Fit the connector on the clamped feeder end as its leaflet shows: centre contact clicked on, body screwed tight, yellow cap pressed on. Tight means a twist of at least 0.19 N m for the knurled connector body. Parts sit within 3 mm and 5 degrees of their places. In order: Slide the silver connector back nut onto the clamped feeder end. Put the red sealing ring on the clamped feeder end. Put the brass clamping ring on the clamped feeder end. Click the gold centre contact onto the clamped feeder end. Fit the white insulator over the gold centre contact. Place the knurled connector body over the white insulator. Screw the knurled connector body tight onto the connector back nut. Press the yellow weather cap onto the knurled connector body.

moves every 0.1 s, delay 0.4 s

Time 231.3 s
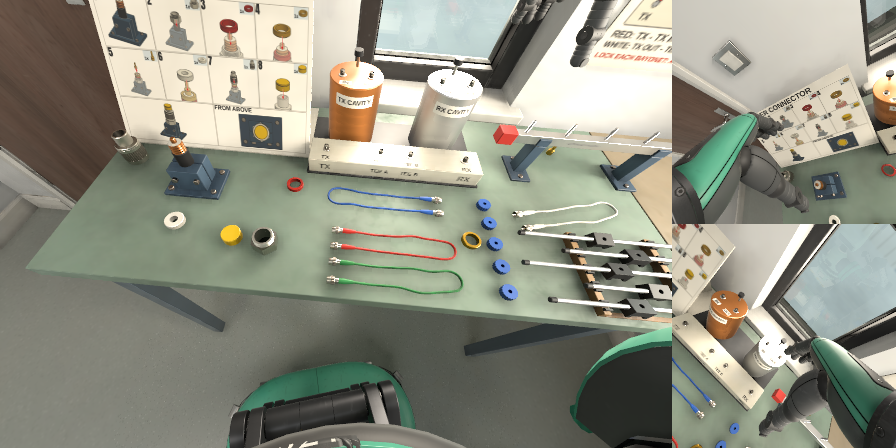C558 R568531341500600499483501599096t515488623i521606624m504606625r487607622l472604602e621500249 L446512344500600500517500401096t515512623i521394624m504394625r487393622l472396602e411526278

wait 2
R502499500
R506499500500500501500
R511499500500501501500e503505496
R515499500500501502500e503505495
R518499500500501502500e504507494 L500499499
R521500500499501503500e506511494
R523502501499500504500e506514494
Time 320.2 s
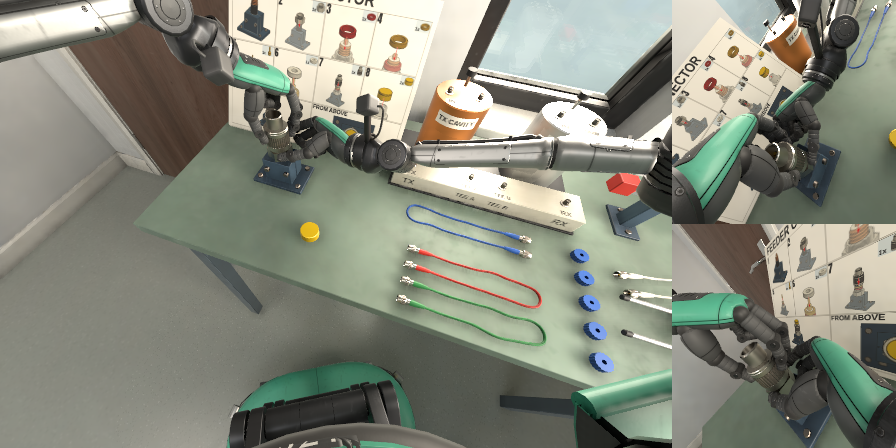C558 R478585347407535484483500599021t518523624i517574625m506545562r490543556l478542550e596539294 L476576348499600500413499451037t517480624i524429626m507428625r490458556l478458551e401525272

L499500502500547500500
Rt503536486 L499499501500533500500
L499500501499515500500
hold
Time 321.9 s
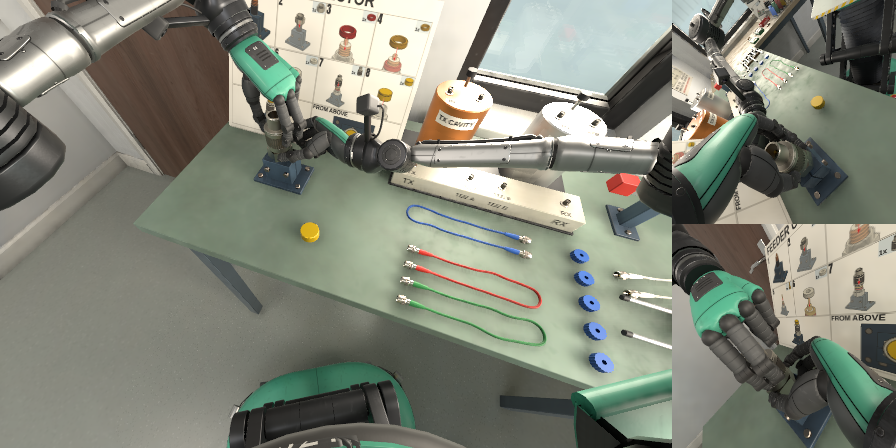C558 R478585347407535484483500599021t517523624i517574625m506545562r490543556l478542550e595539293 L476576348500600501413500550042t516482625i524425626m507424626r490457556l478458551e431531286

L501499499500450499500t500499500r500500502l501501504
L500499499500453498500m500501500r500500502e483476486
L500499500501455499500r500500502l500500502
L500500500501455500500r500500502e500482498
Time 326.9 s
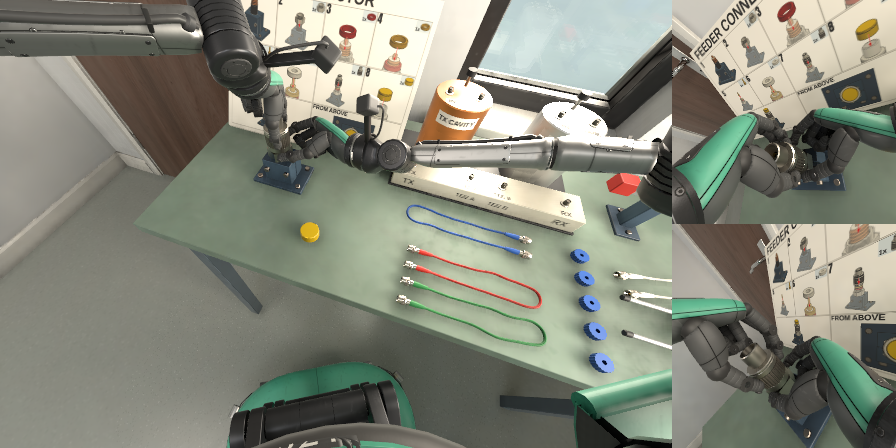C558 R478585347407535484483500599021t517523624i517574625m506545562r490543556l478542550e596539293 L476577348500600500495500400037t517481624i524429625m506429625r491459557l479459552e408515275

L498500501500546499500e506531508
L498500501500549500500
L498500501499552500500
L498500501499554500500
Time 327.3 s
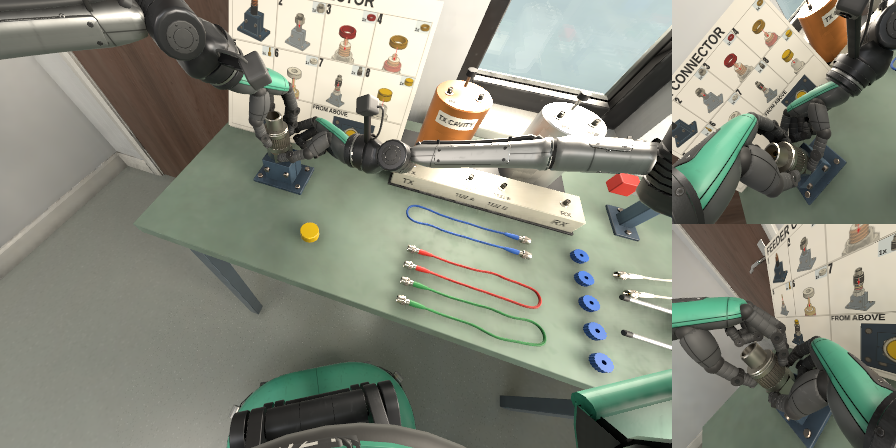C558 R478586347407535484483500599021t517523624i517574625m506545562r490543556l478542550e596539293 L476577348500600500434500425037t517480624i524429625m506428625r490458556l478459551e401520271

L498500501499554499500t498473492m499515495
L498500501499552500500
L498500501499548500500e567490522
L499500501500532500500
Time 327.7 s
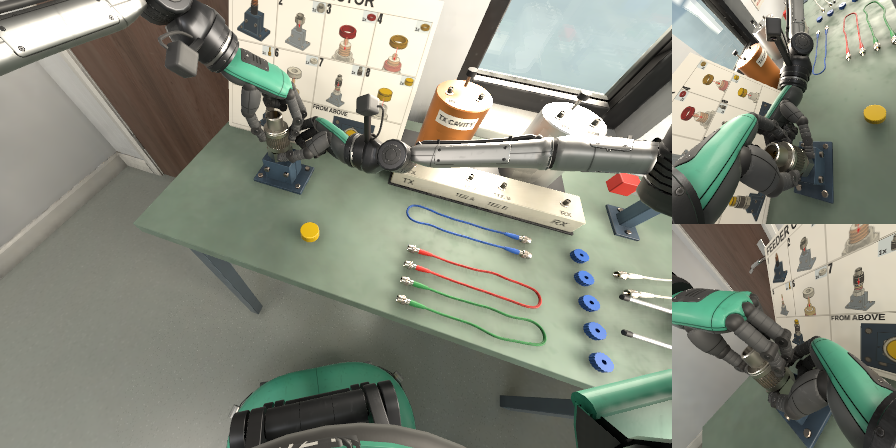C558 R478585347407535484483500599021t518523624i517574625m506545562r490543556l478542550e596539294 L476577348499600501401500486037t517480624i524429625m506428625r490457556l478459551e406531276

L499499501500514501500
hold
Lt497474492i499515496m500516494
Lt497478494i499513497m500514495
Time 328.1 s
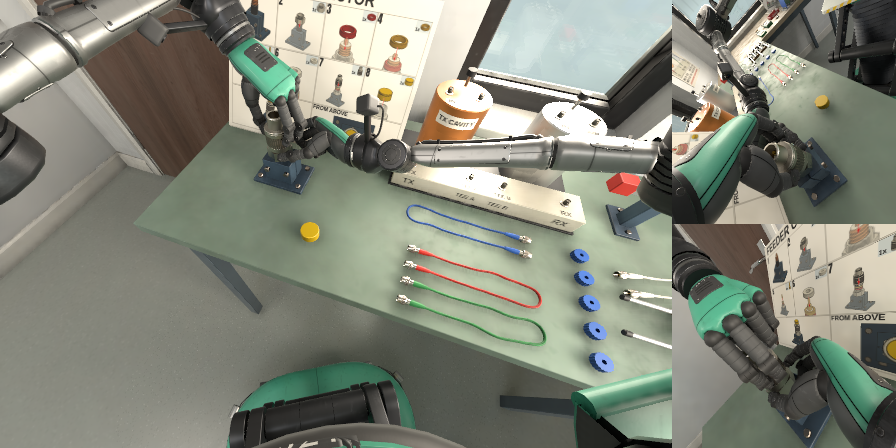C558 R478585347407535484483500599021t518523624i517574625m506545562r490543556l478542550e595539294 L476576348501600500415501553037t516479624i524428625m506427626r490457556l478459551e429531286

Lt499491498i499505499m500506498
L499500501500498500500t501500500i499499500m499500500
L499500501500497500500t501501500i499499500m500499500
L499500501500496500500t500502500i500499500m500499500
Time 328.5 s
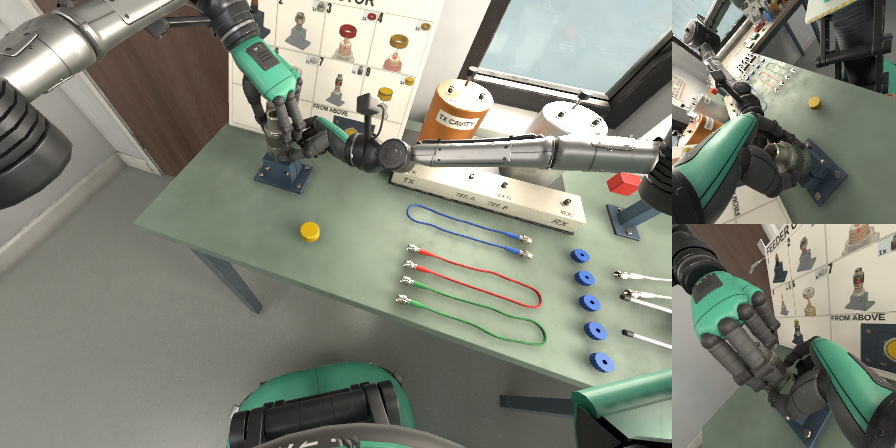C558 R478585347407535484483500599021t518523624i517574625m506545562r490543556l478542550e596539294 L476576348500600500419500558037t515479624i524429625m506427626r490457556l478459551e435530287

L499500501500482500500t500502500i500499500m500499500
L499500501499464500500t500504500i500497500m500497500
L499500500499451500500t500505500i499495500m500496500r500501502l501502503e439502477
L500499499500446499500t499504500r500502506l500502505
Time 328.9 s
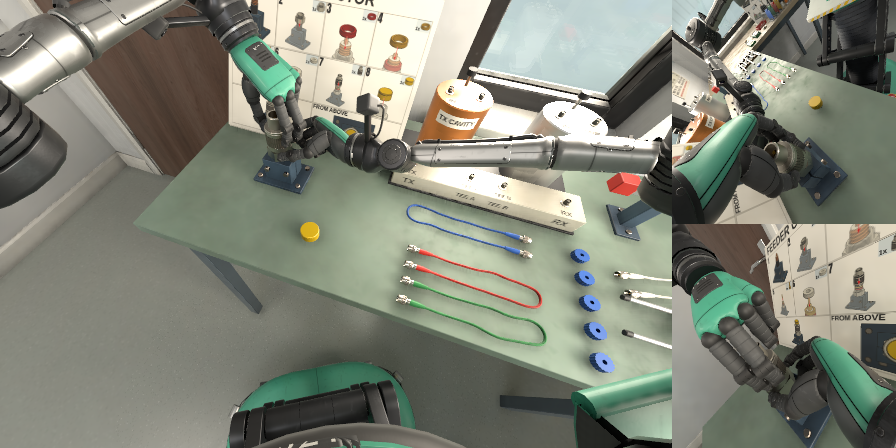C558 R478585347408535484483500599021t517523624i517574625m506545562r490543556l478542550e596539293 L476576348500600501417500556041t516481624i524426626m506424626r490457556l478459551e434530287

L500499498500446499500t499502500m500499499r500501504l500501504
L500499499500447499500r500501506l500500502e463485476
L501500500500450499500i501501500r500501505l500500502
L501499499500453498500r500502503
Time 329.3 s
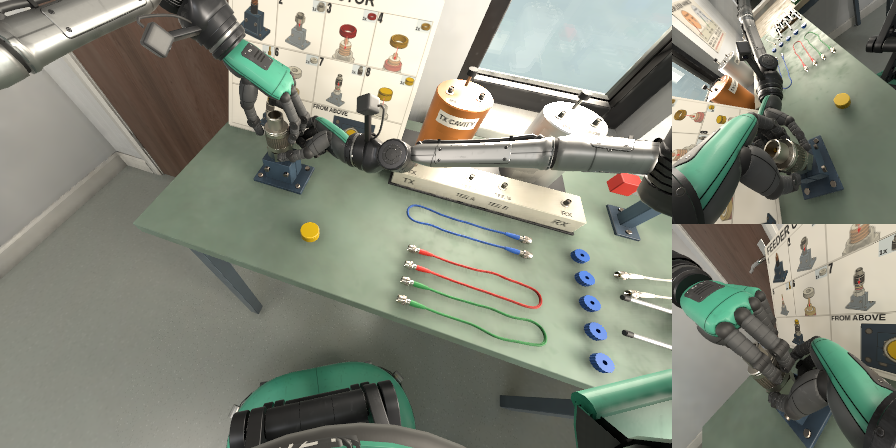C558 R478585346408535484483500599021t517523624i517574625m506545562r490543556l478542550e596539293 L476577348499600501400499509049t516485624i524421626m506421626r490458557l479460553e418531282

L501500499500455499500r500500502e494476493
L500500500500455500500t500499500r500500501l501500502e500484498
L500500500500455500500
L500499500500452500500
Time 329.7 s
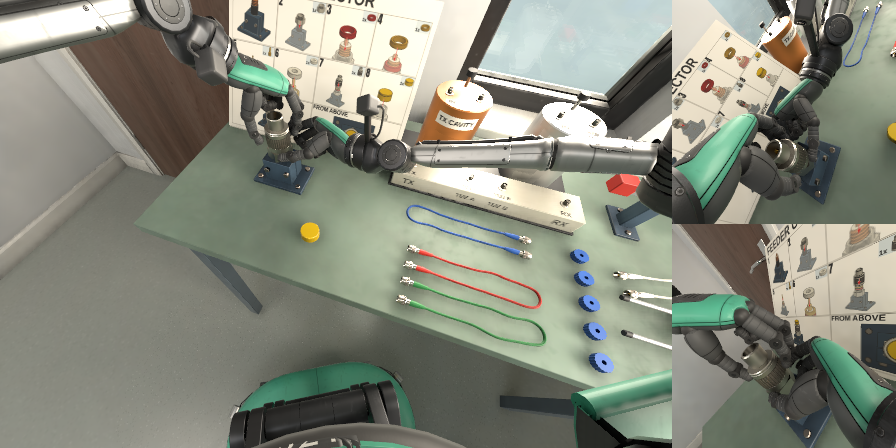C558 R478586347408535484483500599021t517523624i517574625m506545562r490543556l478542550e596539293 L476577348499600500420499440051t515486624i524420626m506421625r490460565l478460557e402526273

L501499500500449500500l500500501
L501499501501446500500
L500499501500445501500e540494522
L500500500499444501500
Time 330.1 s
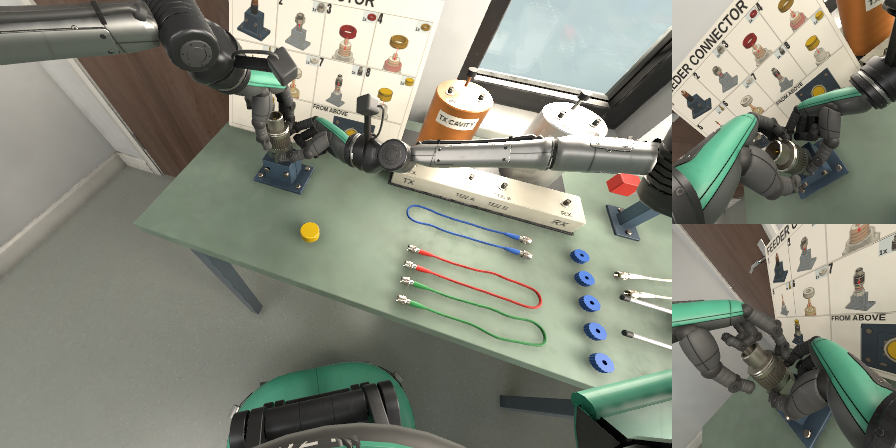C558 R478585347408535484483500599021t517523624i517574625m506545562r490543556l478542550e596539293 L476577348500600500471500404050t515486624i524421626m506421625r490460566l479461559e401519271

L500499500499444501500e551497521
L501501499499444501500
L501499499499445501500e552506515
L501500498499445501500
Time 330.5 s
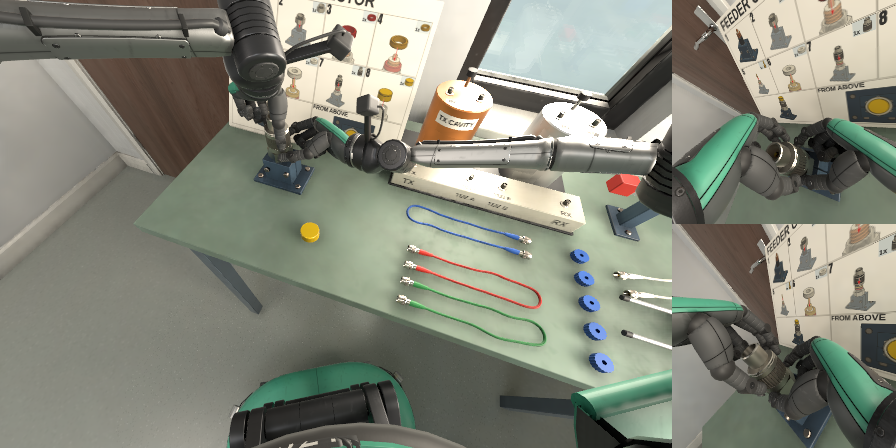C558 R478586347408535484483500599021t517523624i517574625m506545562r490543556l478542550e596539293 L476577348501600500544500410050t515486624i524421626m506421625r490460566l479461559e413517278

L500499499499445501500
L501500498499457500500e541513504
L500501498499478500500
hold
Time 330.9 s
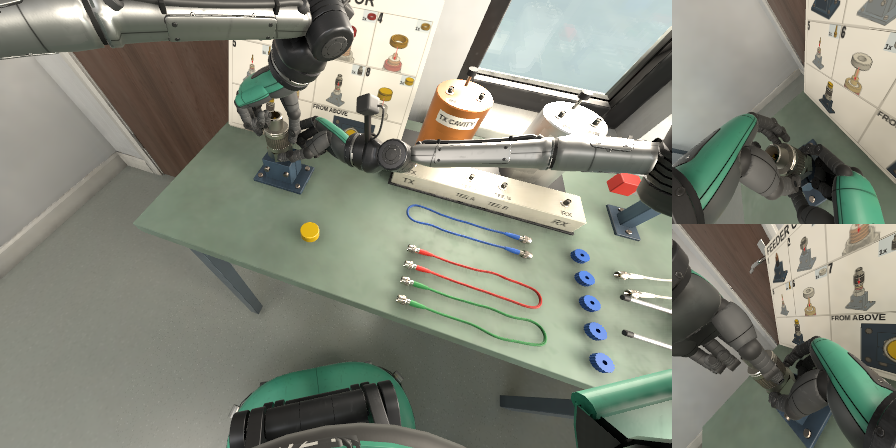C558 R478585346408535484483500599021t517523624i517574625m506545562r490543556l478542550e596539293 L476576348501600501595499468050t515486624i524421626m506421625r490460566l479461559e432517285

hold
L501499500500500500500
L501499500
hold
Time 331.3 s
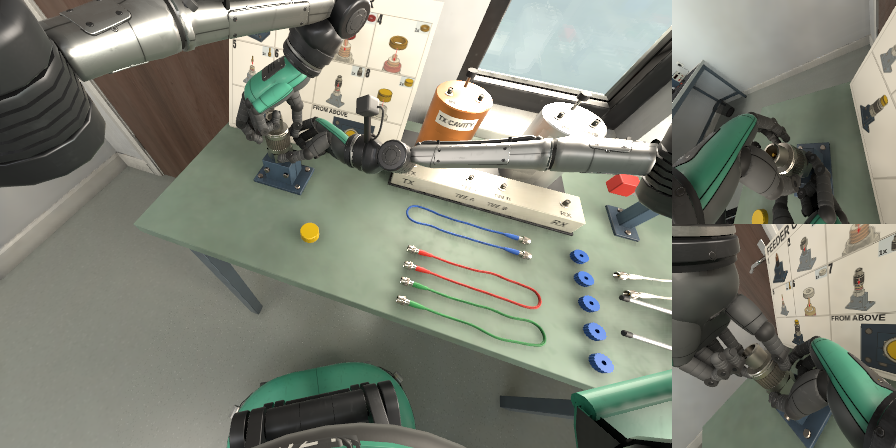C557 R478586347408535484483500599021t517523624i517574625m506545562r490543556l478542550e595539293 L476577348500600500599500517050t515486624i524421626m506421625r490460566l479461559e447522287

L499500499500501500500t500495500i500505500m500504500
L499500500500502500500
L500500500500502500500t500495500i500506500m500504500
L500500500500502500500t500501500i500506500m501504500
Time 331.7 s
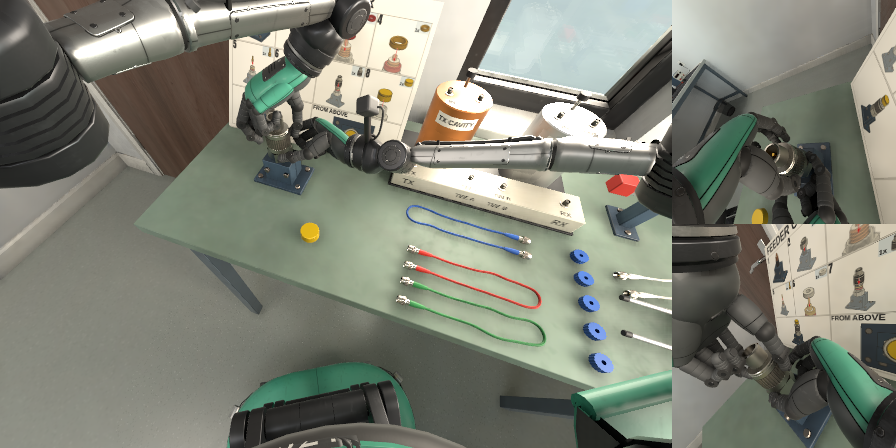C558 R478586347408535484483500599021t517523624i517574625m506545562r490543556l478542550e596539293 L476577348500600500599500517050t515486624i524421626m506421625r490460566l479461559e448522287

L500500499500502500500i500506500m501504500
L499500499500503500500i499501500m500504500
L500500500500503500500m500505500
L500500500500502500500t500489499i499507499m500504499r500500499l500500499
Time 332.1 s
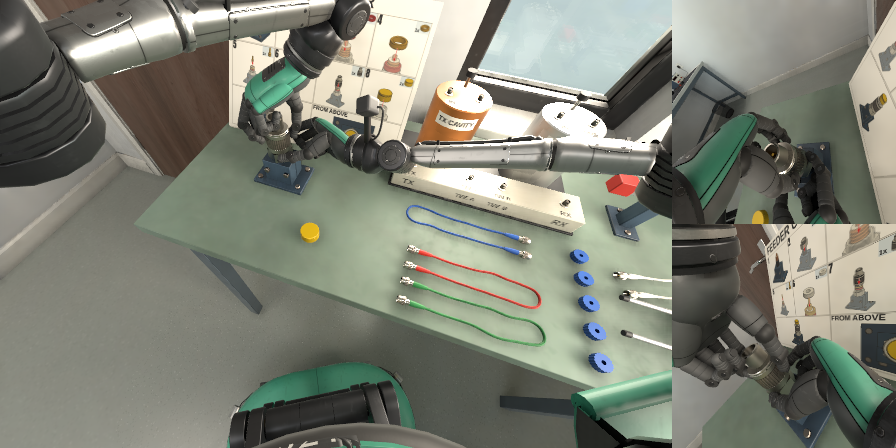C557 R478586347408535484483500599021t517523624i517574625m506545562r490543556l478542550e596539293 L476577348500600500599500515042t515483624i524427626m506425625r490460566l479461559e448522287

L500500500500513500500t501478496i499513497m500508497r500500497l500500497
L500500500500533500500t502473494i499515496m499511496l501500497e471487497
L500499500500548500500t501480496i499511497m499508497r500500497
L499499500500553500500t501479496i498512497m500509497r500500497l501499498
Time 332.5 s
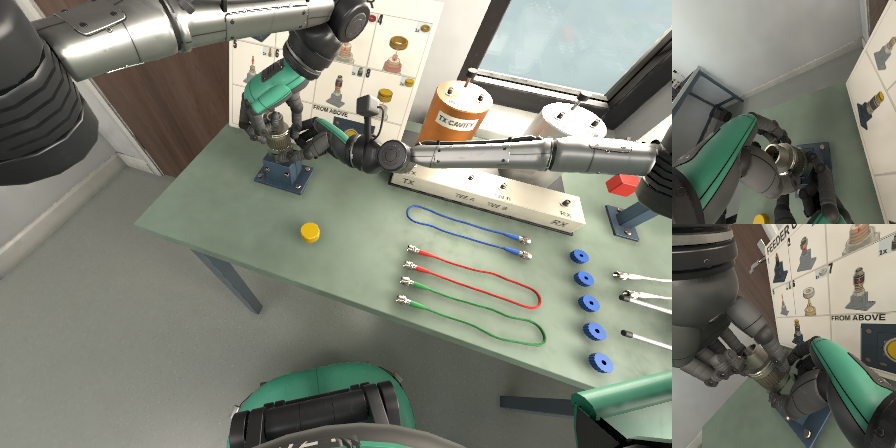C557 R478586347408535484483500599021t517523624i517574625m506545562r490543556l478542550e596539293 L476577348500600500599500511042t515485624i524428626m506429625r490460566l479461559e446522287

L499499500500554500500t501476495i498513497m500510497l500500498e452488487
L499499499500554500500t502473493i498514496m500511496r500500497l500500498
L499499499500554500500t502472493i498515496l500500498e453495481
L499499499500554500500t501472493r500499497l500499498
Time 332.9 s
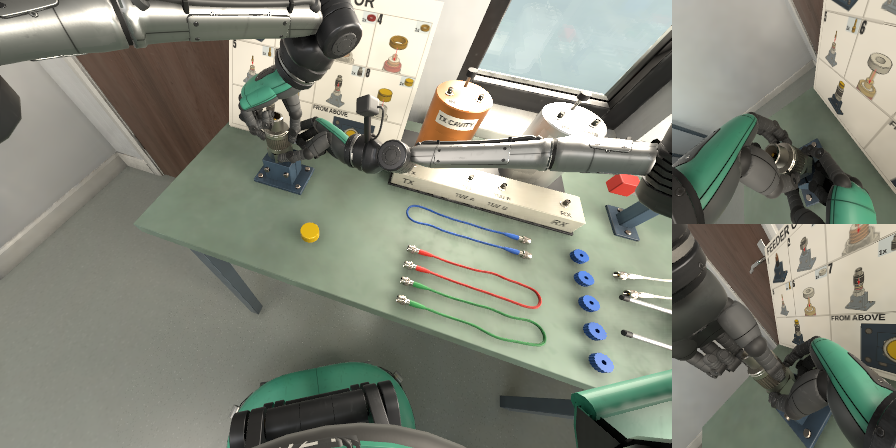C558 R478586347407535484483500599021t517523624i517574625m506545562r490543556l478542550e596539293 L476577348500600500593500463038t516482624i524430625m506429625r490460562l479461556e437518286

L499499499500554499500t500473493l500499498e460503479
L499500500500554499500
L499500500500552499500t499473493r499499499l500499499
L498500500500549499500e481510488
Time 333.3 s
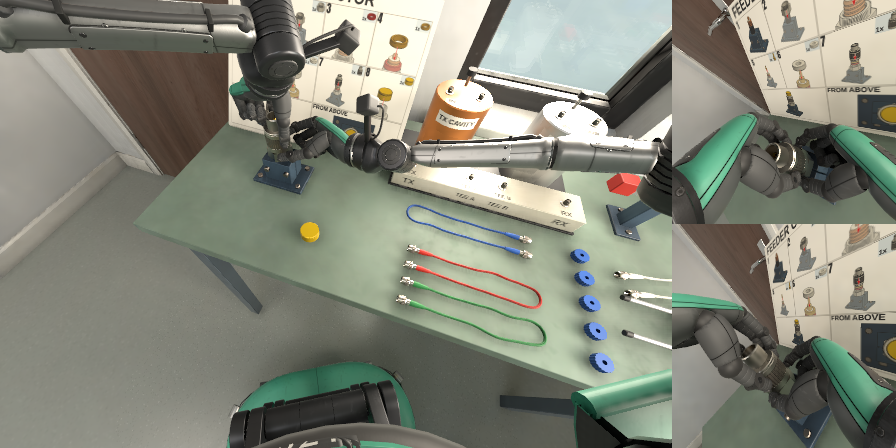C558 R478585346407535484483500599021t517523624i517574625m506545562r490543556l478542550e596539293 L476577348500600500541500409037t517482624i524430626m506430625r490460559l479460553e418515280

L498500500500546499500
L498499500500545500500i497517495r500499499l500500499
L498499501500545500500
L498499501500548499500e512533511
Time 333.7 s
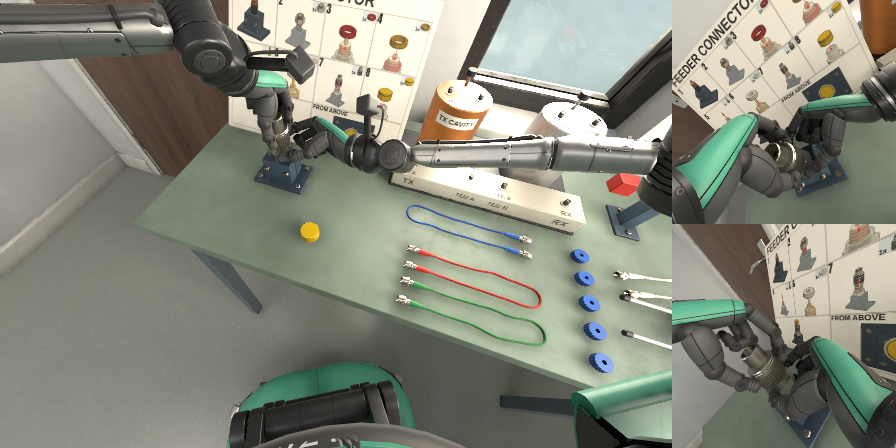C558 R478585347407535484483500599021t517523624i517574625m506545562r490543556l478542550e596539293 L477577348500600500467500406037t516481624i524429626m505429625r490459557l478459552e403517272

L497500501499551499500
L497500501499553499500
L498500501499554500500
L498500501499553500500t498475493r500499499
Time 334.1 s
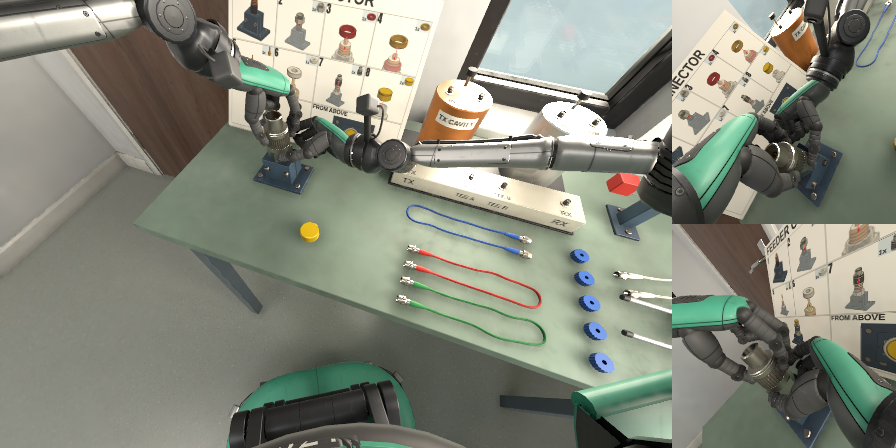C558 R478585347407535484483500599021t517523624i517574625m506545562r490543556l478542550e596539293 L476577348499600501417500445037t516481624i524429626m505429625r490458556l478458551e401524272

L498500501499550500500e564491524
Rt504537485i502468489 L498500500499540500500
L498499500500522501500t493476493m501512496
hold
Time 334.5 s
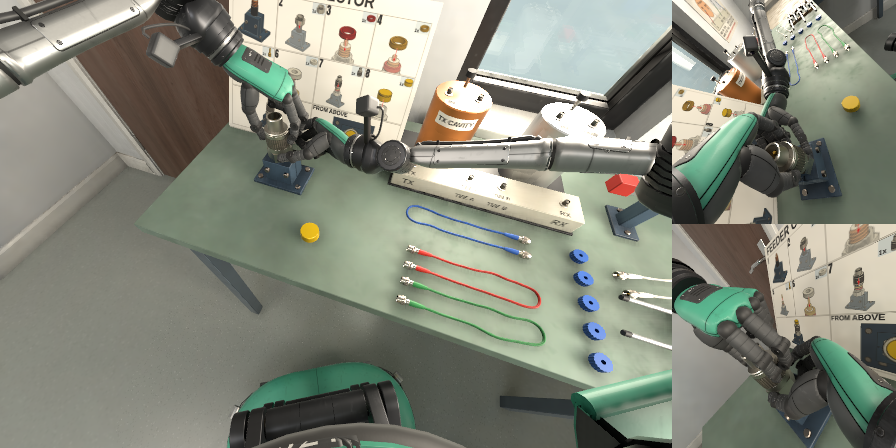C557 R478586347407535484483500599021t518523624i517574625m506545562r490543556l478542550e595539294 L476577348500600501401500516037t518480624i524428626m505429625r490458556l478458551e414533280

Ri505470491
Lt491476493i499519495
L497500500499504501500
Rt502537485 L497500500499510501500t489476493m502512496
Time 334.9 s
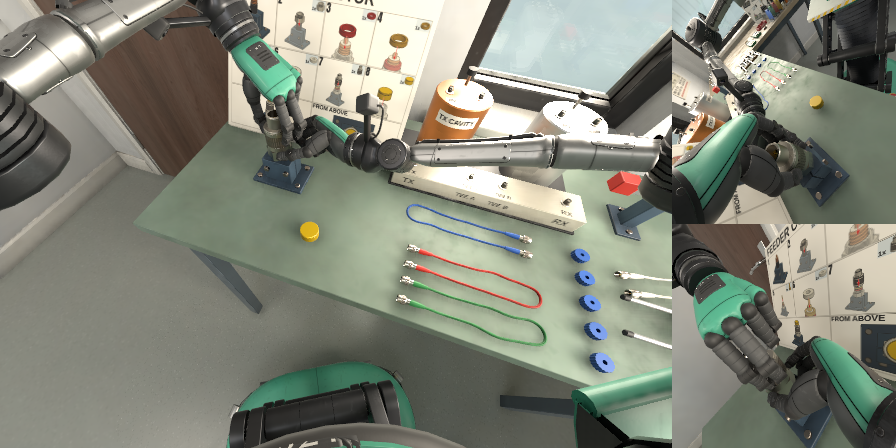C558 R478585347407534485484499599021t518522625i514573625m506545562r490543556l478542550e595538294 L476576348501600501418500557036t520480624i523428626m505429625r490457556l478458551e434530287

L497500499500513501500
hold
Lt488476492
hold
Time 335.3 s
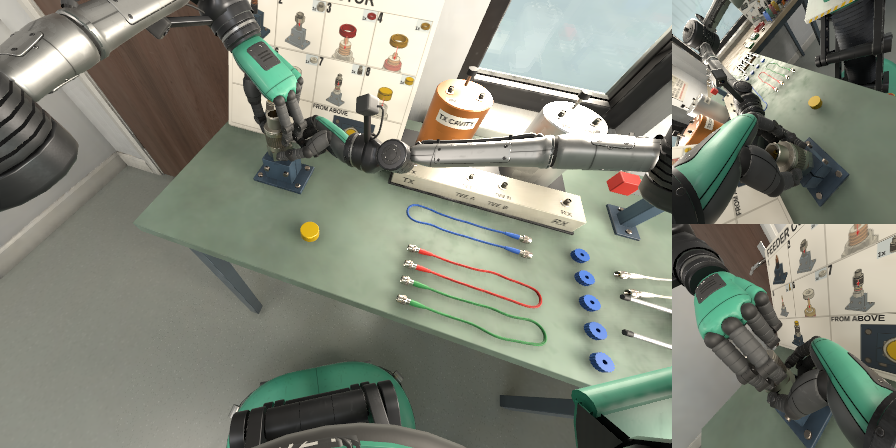C558 R478585347407534486484499599021t518522625i514573625m506545562r490543556l478542550e595538294 L477576348501600500420500560036t520479624i523428626m505429625r490457556l478458551e436530287

Lt487476492i499518495
Rt500522494i503483496 L498500500
R500500500500498500500t500502500i500498500
R500500500501498500500t500499500i500501500 Lt486476492
R500500499501498500500t500500499i500502500e504515494
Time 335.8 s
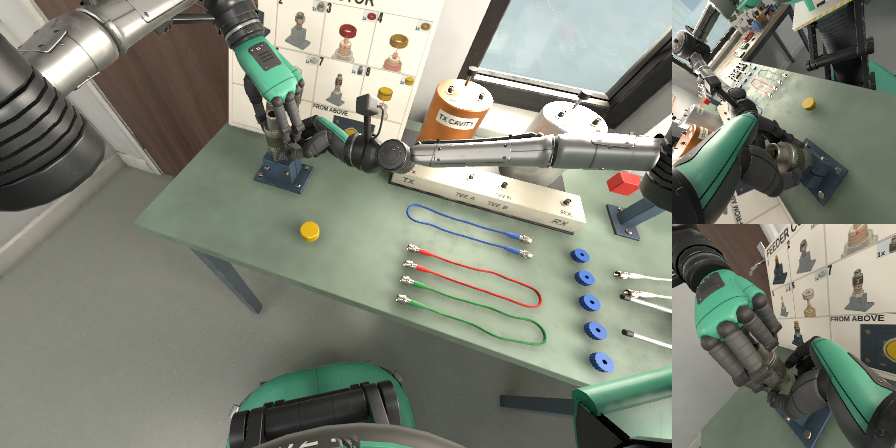C558 R478585347407534486484499599021t518522625i514573625m506545562r490543556l478542550e595538294 L476576348501600501425500567036t520479624i523428626m506428625r490457556l478458551e442529288

R504495500501498501500t499500499i500502500e507512492 Lt493477493i497516495
R513486502t499499499i500501500e514503489 Lt497478494m499517495
R522473503t499492499i501506500m500499504r500499502l500499501
R526462502t498487500i501512501m500498507r500498506l500498505 L500499502500500500500t500478494i496516496
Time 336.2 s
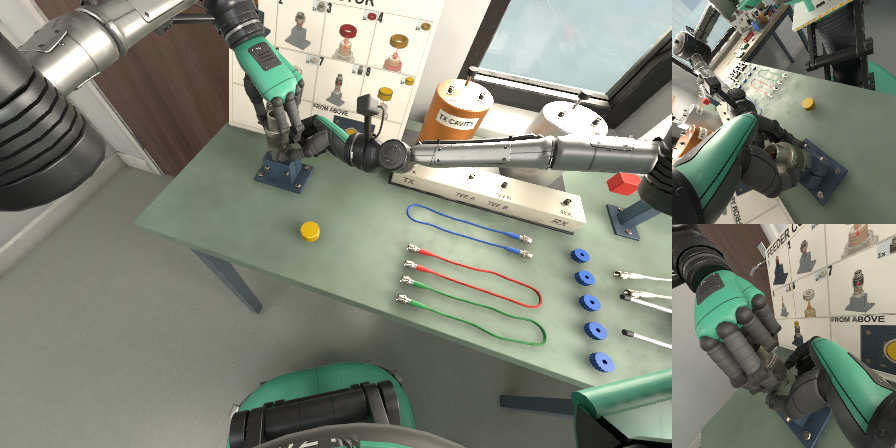C558 R478585347407535486484498599025t519519625i514574625m506545562r490543556l478542550e596539294 L476576348500600501426500567036t514479624i525429625m507426625r490457556l478458551e442529288

R519457499t498488500i501512500m500498507r500499504l500498504
R504458495t500494500i501506500m500500506r500497504l500500504 L500500502t501478494
R492463489t500498500i501500500m500501505r500498504l501499504
R484463486498500500500i500498500l501499504 Lt503478494
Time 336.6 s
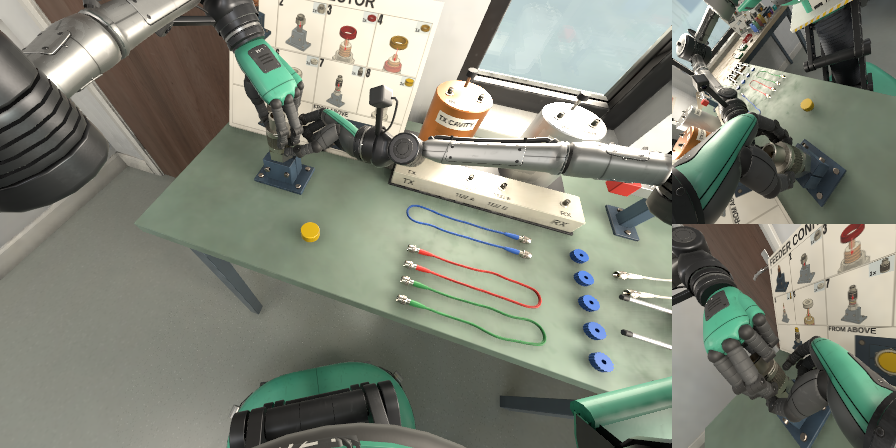C557 R483580348407534485482497598030t518516624i514578625m506544563r490543556l478542551e601540290 L476577348500600501426500568036t509479623i526430625m508425625r490457556l478458551e442530288

R477459482t500502500
R471455479499500499500i503494501m500500501r500500502l500500502
R465448475501498500500i505487503 Lt506476494m498516495
R502505502501499500500t500499500i506479505r500501501 L500502499499500501500
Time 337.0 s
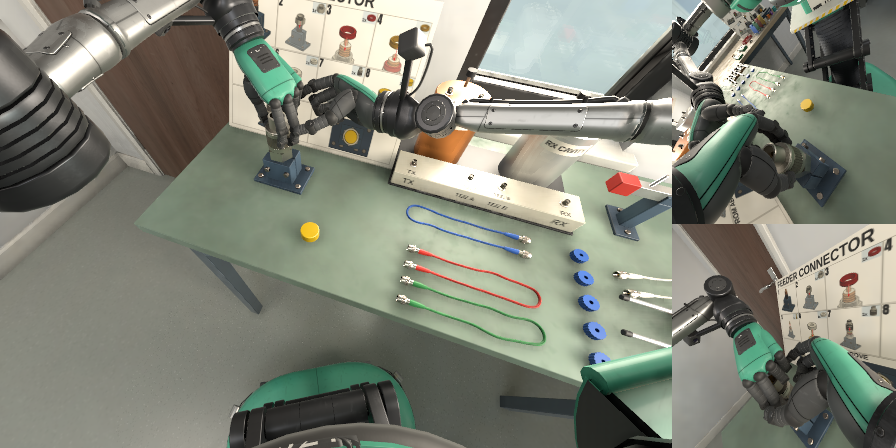C557 R487563346407534485483497598048t515503624i515591625m506543572r490540562l478540556e605525288 L476577348500600500427500568036t510479623i525430625m508425625r490457555l478458550e443530288

R504509503502499500500i508466509 L500505499498500502500
Ri507464507
Ri504477502
Ri507475502
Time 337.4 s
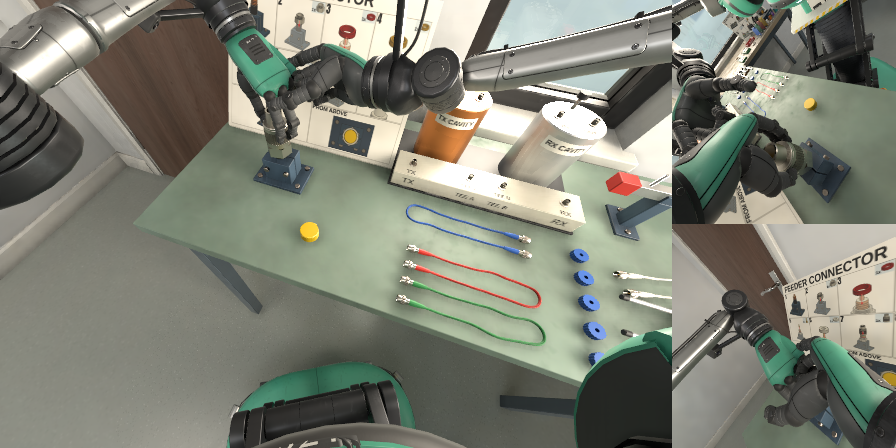C557 R481550340407533487488506599059t515505624i509615617m507543574r490539565l479539560e597501287 L475573349507600506427502568037t515476624i525426626m507424626r490457555l477459550e436529287

R496497494i507475502
R505497490i507474502
R515497484i507474501
R522497480i507472501
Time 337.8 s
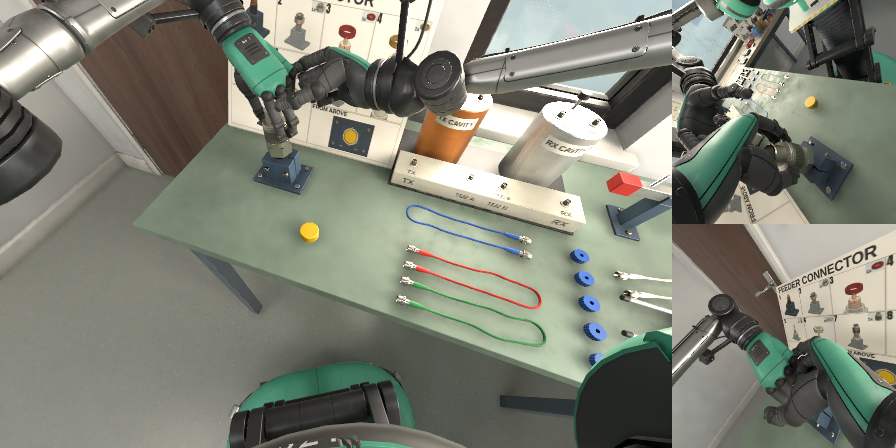C558 R483553342406533488490507599050t515504624i512595624m506543574r490540566l479539560e598503287 L475574349510599507428502569037t517477624i525426626m506424626r490457555l479459550e433530286

R527497479i505468501
R531496480i503462501
R499499501500500500500t500497500i502457502 L501499500500500500500
R494501502i502452502 L501499500499499498500
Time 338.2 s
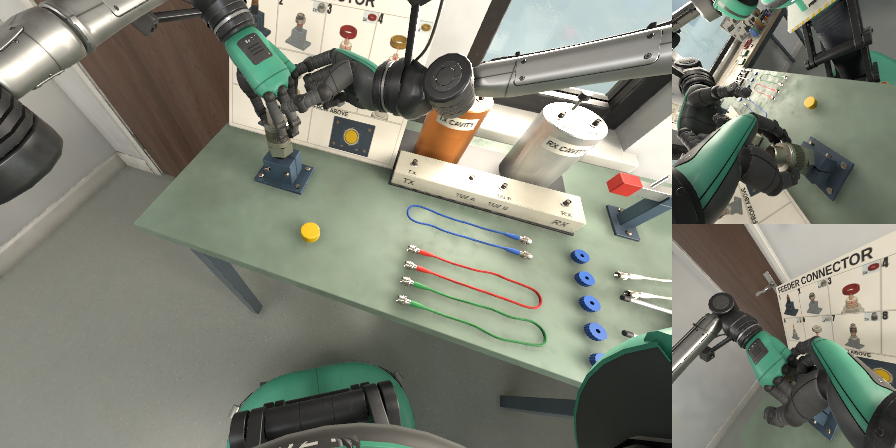C558 R486553340407533487489506599052t515504624i515598624m506543574r490540566l479539560e602505284 L477573348509599509429500571037t517478624i524427626m506426626r490457555l478459551e434529286

Ri498503500
Ri497523502
Ri496525500
Ri497526499
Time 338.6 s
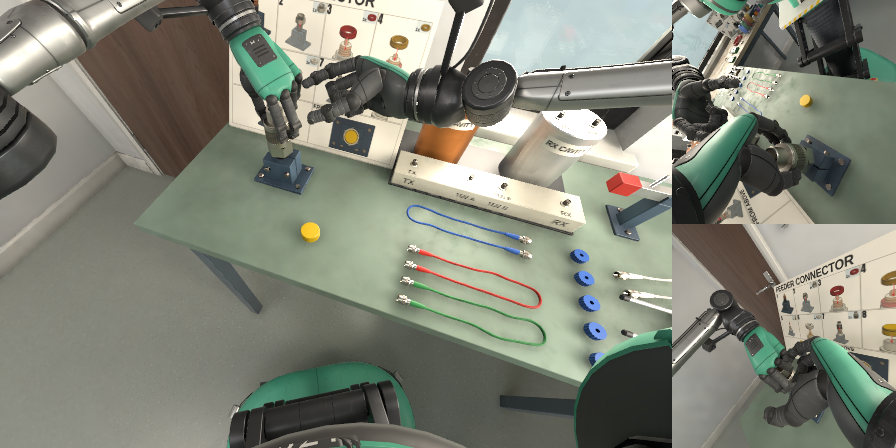C557 R493553336407533484486507599042t515503624i519576626m506543574r490540566l479539560e608509279 L476573349504599514432493573037t519479625i524428626m506427625r490457555l478459551e432529287

Ri496527498
R499501503i497528497
Ri497530496
Ri498530495
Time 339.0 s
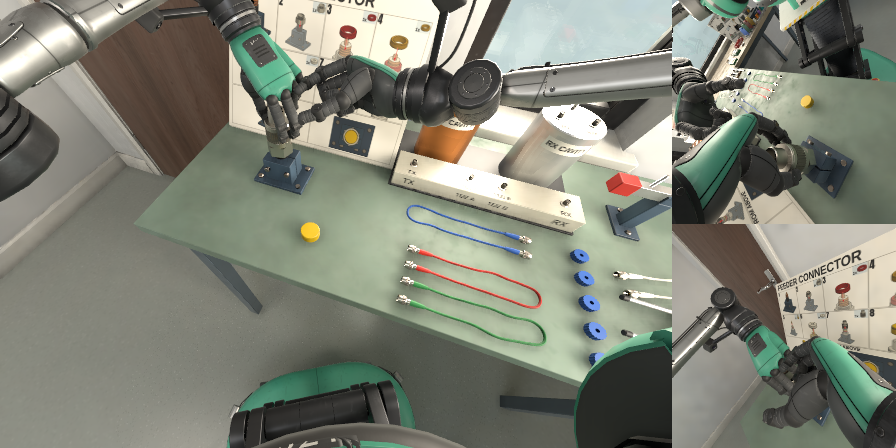C557 R491553336407533485486507599042t515501624i518573626m506543574r490540566l479539560e608508280 L477574348506599511432496573037t519480625i524429626m506428625r490457555l478459551e433529287

Ri500529495
Ri502512498
R500499502i503511498
R505498500i504510499
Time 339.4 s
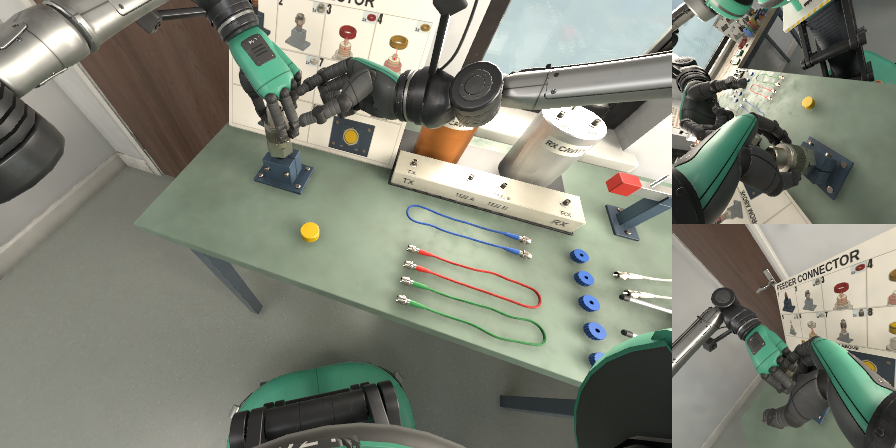C558 R492554336407534485486507599047t515501624i514582625m506543574r490540566l479539560e608507280 L476573348507599509431498572037t518479625i524429626m506428625r490457555l478459551e434529287

R512498498i504510499 Lt500474492
R520499497501499501500i504508499
R523504497i503504499
R518514503501499500500i500492501
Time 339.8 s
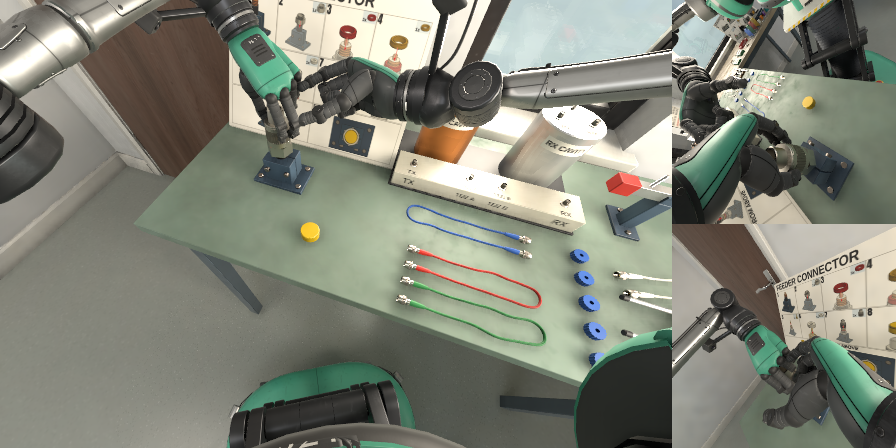C558 R492554336407534485487507599054t515501624i512595624m506543574r490540566l479539560e608507280 L477573348507599509430498572037t518480625i524429626m506428625r490457555l478459550e434529287

R512522511502498500500i498490501
R507528517502498500500i498492501
R505530520502499500500i499496501
R500530520502500500500
